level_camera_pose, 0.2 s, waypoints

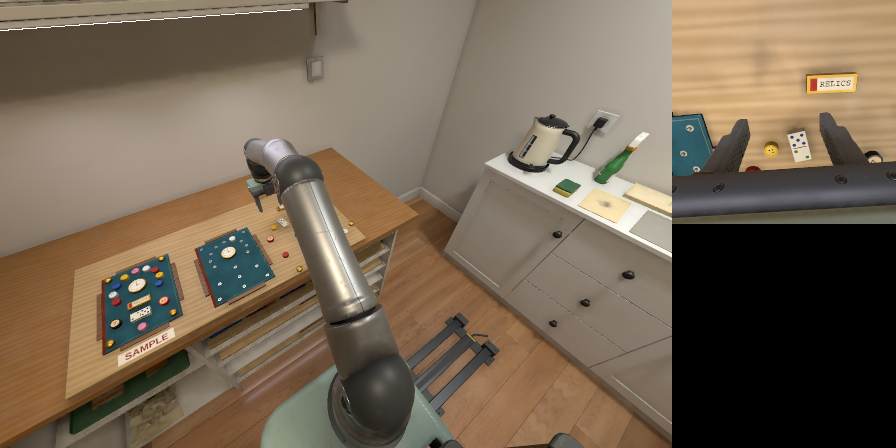R -248 620 704, 0 100 0, 84 0 55, 69. Base. Camera 699, 0 72 70, 100 0 0
R438655426500600500584500555069 B500500500

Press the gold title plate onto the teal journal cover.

R446657439500600500586500551069
